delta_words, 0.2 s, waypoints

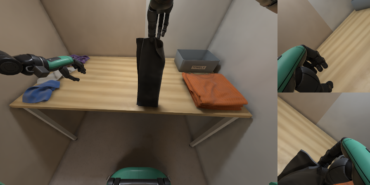R 52 115 417, 0 100 10, 6 -10 99, 0, tips 15 38 124, 21 52 126, 6 52 126, -12 47 122, -28 49 109. L -294 273 383, 14 94 32, -40 35 -85, 31, tips 15 -24 124, 21 -69 125, 4 -69 125, -13 -70 122, -28 -72 109. Base. Head 0 39. Camera 498, 0 72 69, 100 0 0

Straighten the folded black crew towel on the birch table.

R left 1 up 13 near 22 tipaway 1t506543474i498473486m498487493r500500500l500500500 L right 0 open 1t500500500i500500500m500500500r500500500
